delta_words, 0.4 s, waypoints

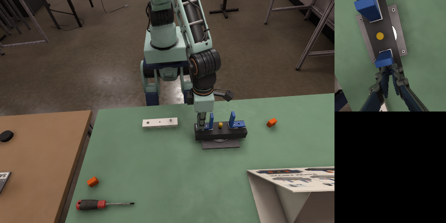R 69 602 426, 0 100 0, 0 0 -100, 9. Base. Camera 705, -8 77 63, 99 10 0

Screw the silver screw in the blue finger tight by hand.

R right 1 down 2 away 4 cw 31 close 9 B500500500
